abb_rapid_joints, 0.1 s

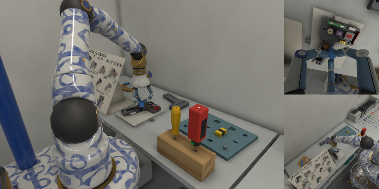R joints -63 42 -42 99 35 53 110, 463 259 864, -1 0 -100, -24 -97 0, 19, tips 0 -16 132, 17 8 133, -16 7 133. Torso joints 497. Base. Camera -70 -424 1303, 57 71 -42, 77 -64 -5
MoveAbsJ [-62.9,42.0,-42.1,99.2,34.7,52.9,109.8], vmax, fine, tool0;
g_MoveTo 19.3;
Set_thumb [0.0,-16.5,131.7];
Set_index [16.8,8.3,133.0];
Set_middle [-16.1,7.4,133.4];
Set_torso [497.1];
Set_base [0.0,0.0,0.0];

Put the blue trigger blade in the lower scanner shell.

MoveAbsJ [-62.3,42.7,-41.3,99.6,35.5,51.8,109.1], vmax, fine, tool0;
g_MoveTo 4.2;
Set_thumb [0.0,-15.4,130.9];
Set_index [11.7,7.3,130.3];
Set_middle [-10.1,5.5,130.4];
